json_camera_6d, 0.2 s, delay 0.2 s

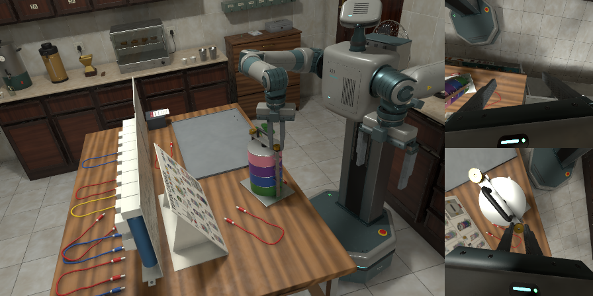R 201 -8 1206, 11 84 54, 96 5 -28, 27. L 454 69 939, 11 84 54, 49 42 -76, 128. Base. Camera 915, -11 -84 -53
{"right": {"position": [0.201, -0.008, 1.206], "rotation": [0.263, -0.546, 0.795, 0.958, 0.054, -0.280], "gripper": 0.027}, "left": {"position": [0.454, 0.069, 0.939], "rotation": [0.862, -0.349, 0.368, 0.495, 0.421, -0.760], "gripper": 0.128}, "base": [0.000, 0.000, 0.000]}

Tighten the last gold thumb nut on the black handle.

{"right": {"position": [0.201, -0.008, 1.206], "rotation": [0.731, -0.437, 0.525, 0.673, 0.334, -0.660], "gripper": 0.000}, "left": {"position": [0.454, 0.069, 0.939], "rotation": [0.862, -0.348, 0.368, 0.495, 0.420, -0.761], "gripper": 0.128}, "base": [0.000, 0.000, 0.000]}
